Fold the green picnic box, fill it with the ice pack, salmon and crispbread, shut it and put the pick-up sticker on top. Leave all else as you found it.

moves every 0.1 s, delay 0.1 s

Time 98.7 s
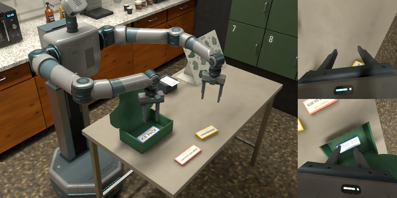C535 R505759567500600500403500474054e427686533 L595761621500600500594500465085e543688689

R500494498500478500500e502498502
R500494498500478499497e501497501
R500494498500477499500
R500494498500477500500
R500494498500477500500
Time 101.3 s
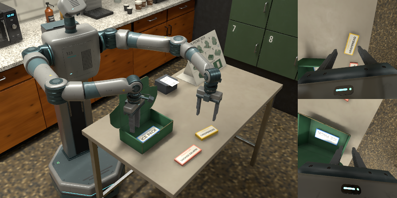C535 R477752537500600500448500414039e388683526 L577761568500600500582500442085e542687643

B500500435
R499499501 B500500445
B500500457
B500500471
B500500487
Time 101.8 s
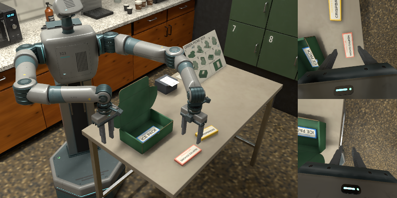C535 R448752520500600500432500427039e362683528 L552761531500600501568500427085e535688614

hold
hold
hold
hold
hold
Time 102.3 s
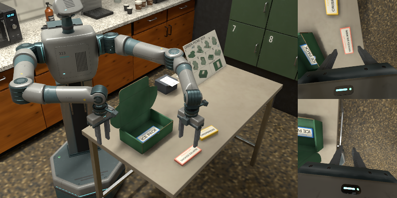C535 R447752520500600500431500427039e361683528 L551761530500600500567500426085e535688614

L501517504
L505536507500499500500
L507551508500498500500
R500499501 L507552506
L503547504
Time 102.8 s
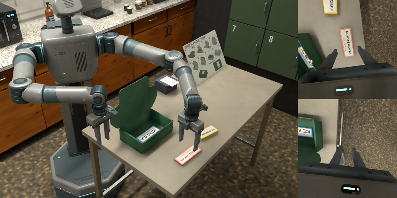C535 R446752520500600500431500428039e361683528 L552771531500600500568501427085e535693614

L500539503e494521494
L498527502e494515494
L499517501e494509495
L499508501
hold
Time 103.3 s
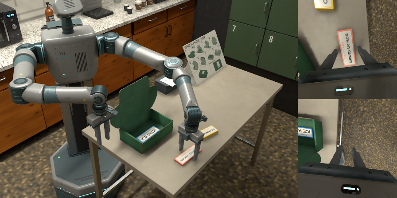C535 R447752520500600500431500428039e361683528 L553788532500600500568500427085e534701613

hold
hold
L499498501500500499497
hold
L499498501500500500497
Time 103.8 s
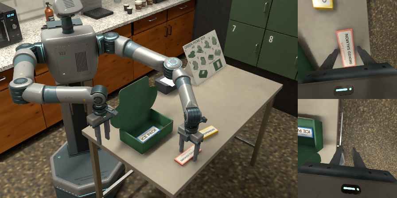C535 R447752520500600500431500427039e361683528 L554789532500600500568500427082e534701613

hold
L498499501500500500497
hold
L498498501500500500497
hold
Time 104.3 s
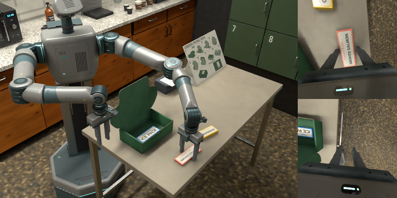C535 R447752520500600500431500427039e361683528 L553789532500600500568500427073e534701613

L499498501500500500497
hold
L498499501500500499497
hold
L498498501499500500497
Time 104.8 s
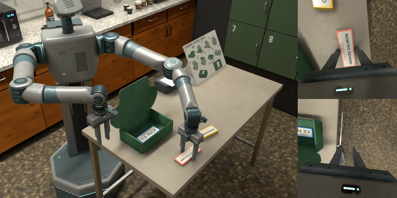C535 R447752520500600500431500427039e361683528 L553789532500600500568500427067e534701613

hold
L499498501500500500497
hold
L499499501500500500497
hold
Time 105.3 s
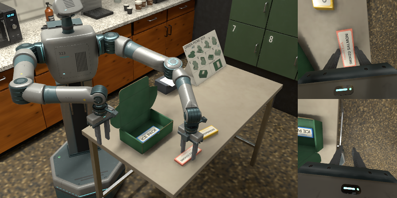C535 R447752520500600500431500427039e361683528 L553789532500600500568500427058e534701613

L499498501500500500497
hold
hold
hold
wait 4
L498492501
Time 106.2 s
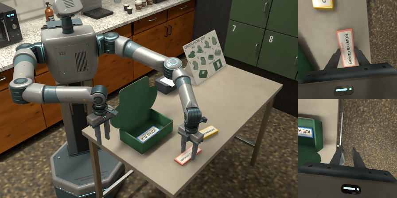C535 R447752520500600500431500427039e361683528 L554789532500600500568500427057e534701613

L498480501
L499467501
L499456501
L498460502
L498473501
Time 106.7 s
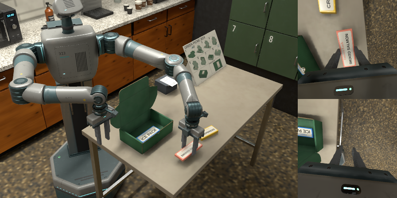C535 R447752520500600500431500427039e361683528 L554778532500600500568500427057e535697614

hold
hold
hold
hold
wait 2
L498498502
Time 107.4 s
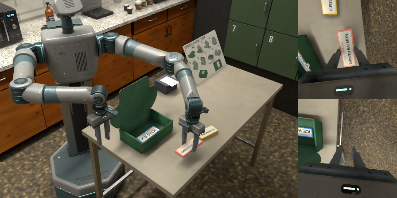C535 R447752520500600500431500427039e361683528 L554774532500600500568500427057e536694615

hold
hold
hold
L487479509e505488507
L475462517e511479520
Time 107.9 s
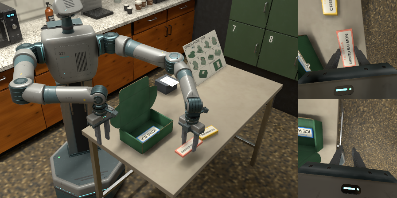C535 R447752520500600500431500428039e361683528 L553774532500600500568500427057e536694615

L461456528500499500500e516475530
L451466535500498500500e516481533
L444481540
L441491541500498501500
L440496541500497501500
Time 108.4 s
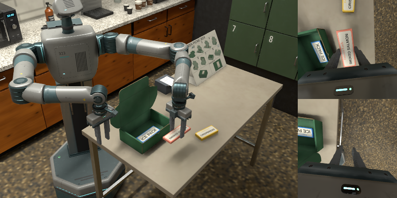C535 R447752520500600500431500428039e361683528 L533760546501600500570499429057e544685631

L440498542
L440498542501497501500e505498515
L441501542
R498499501 L447510537501498501500
L455523531501498501500
